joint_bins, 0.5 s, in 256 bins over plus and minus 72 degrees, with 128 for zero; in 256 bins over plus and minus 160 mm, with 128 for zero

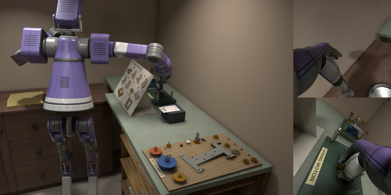R joints 92 109 -118 92 147 -22 -73, 263 -565 49, 6 1 -100, 99 14 6, 18, tips 15 30 124, 24 64 125, 6 63 125, -10 41 63. L joints 69 43 -41 117 44 -99 48, 496 175 245, 0 0 -100, -100 0 0, 96, tips 15 12 123, 21 -106 124, 4 -106 125, -13 -107 122. Torso joints 513. Base. Camera -1408 -377 725, 92 -6 -39, -4 -100 4

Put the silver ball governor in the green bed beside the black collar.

110 145 159 138 115 115 148 55 128 127 128 128 128 128 128 128 128 128 128 129 128 128 128 128 128 128 128 255 128 128 128 128 128 128 128 128 128 128 128 128 128 128 128 128
